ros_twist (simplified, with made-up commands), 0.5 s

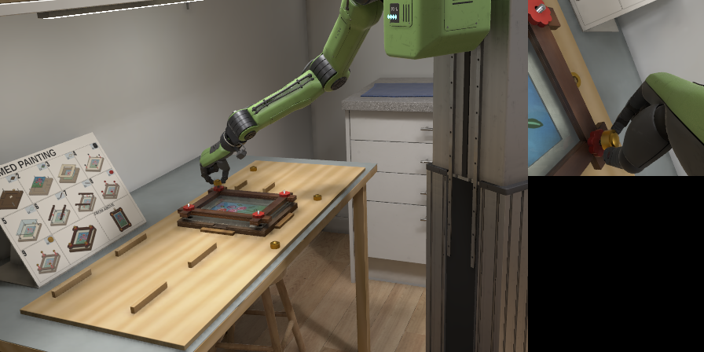R 341 -588 86, -24 -36 -90, 83 -56 0, 8, tips 13 31 124, 15 64 125, 6 45 62, -10 43 56. Base. Camera 997 1064 648, -42 -86 -30, -88 46 -7

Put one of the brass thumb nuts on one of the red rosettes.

twist: {linear: {x: -0.004, y: -0.002, z: -0.001}, angular: {x: 0.00, y: 0.00, z: -0.03}}
gripper: {position: 0.000}
thumb: {thumb_x: 0.002, thumb_y: 0.000, thumb_z: 0.001}
index: {index_x: 0.000, index_y: 0.000, index_z: 0.000}
middle: {middle_x: 0.000, middle_y: 0.000, middle_z: 0.000}
ring: {ring_x: 0.000, ring_y: 0.000, ring_z: 0.000}
cmd_vel: {linear: {x: 0.000, y: 0.000}, angular: {z: 0.000}}
